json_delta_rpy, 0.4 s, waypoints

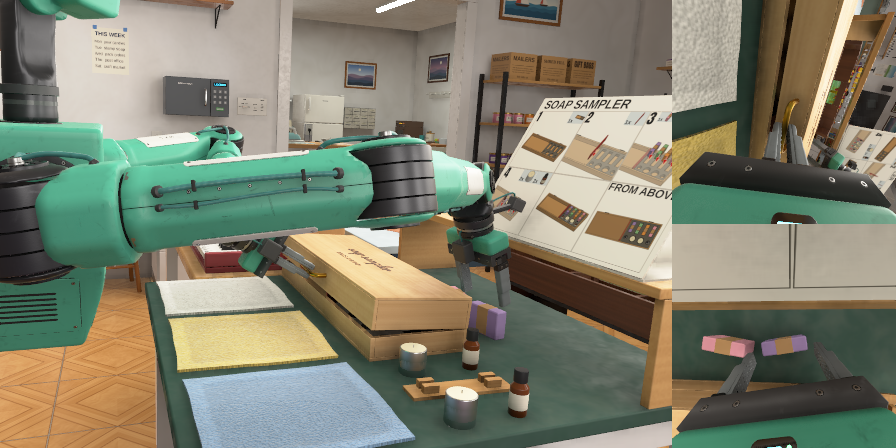R 794 -86 82, 30 5 -95, 16 -99 0, 85. L 515 115 87, 86 -1 -52, 52 0 86, 9. Base. Camera 153 -957 379, 36 92 -17, 93 -36 5

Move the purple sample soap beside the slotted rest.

{"right": {"position": {"x": 11.2, "y": 1.7, "z": -35.2}, "rotation": {"roll": 0.0, "pitch": -0.1, "yaw": 0.0}}, "left": {"position": {"x": 0.7, "y": -0.1, "z": -0.1}, "rotation": {"roll": 0.2, "pitch": -0.1, "yaw": -0.2}, "grip": 0.05}, "base": {"forward": -0.1, "left": 0.0, "turn_left": 0.0}}
